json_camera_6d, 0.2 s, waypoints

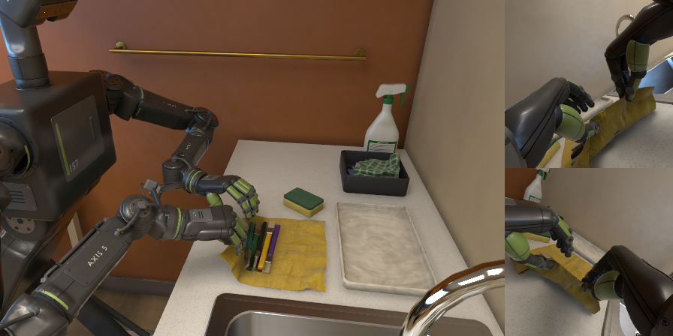R -36 152 793, 44 64 64, 87 -49 -11, 0, tips 13 40 125, 17 51 125, 4 49 125, -13 47 121, -28 49 109. L -22 114 860, 61 78 -10, -59 54 60, 26, tips 15 -27 124, 21 -68 125, 4 -68 125, -13 -68 122, -28 -70 109. Base. Camera 1483, 0 -89 -46
{"right": {"position": [-0.036, 0.152, 0.793], "rotation": [-0.243, -0.599, 0.763, 0.867, -0.488, -0.106], "gripper": 0.000, "thumb": [0.013, 0.040, 0.125], "index": [0.017, 0.051, 0.125], "middle": [0.004, 0.049, 0.125], "ring": [-0.013, 0.047, 0.121], "little": [-0.028, 0.049, 0.109]}, "left": {"position": [-0.022, 0.114, 0.860], "rotation": [-0.528, 0.307, -0.792, -0.589, 0.540, 0.602], "gripper": 0.026, "thumb": [0.015, -0.027, 0.124], "index": [0.021, -0.068, 0.125], "middle": [0.004, -0.068, 0.125], "ring": [-0.013, -0.068, 0.122], "little": [-0.028, -0.070, 0.109]}, "base": [0.000, 0.000, 0.000]}

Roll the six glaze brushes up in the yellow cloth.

{"right": {"position": [-0.036, 0.151, 0.793], "rotation": [-0.243, -0.599, 0.763, 0.867, -0.487, -0.107], "gripper": 0.000, "thumb": [0.018, 0.066, 0.114], "index": [0.019, 0.036, 0.120], "middle": [0.004, 0.043, 0.122], "ring": [-0.013, 0.047, 0.121], "little": [-0.028, 0.050, 0.109]}, "left": {"position": [-0.017, 0.114, 0.866], "rotation": [-0.527, 0.305, -0.793, -0.600, 0.528, 0.601], "gripper": 0.030, "thumb": [0.015, -0.025, 0.124], "index": [0.021, -0.069, 0.125], "middle": [0.004, -0.070, 0.125], "ring": [-0.013, -0.069, 0.122], "little": [-0.028, -0.072, 0.109]}, "base": [0.000, 0.000, 0.000]}
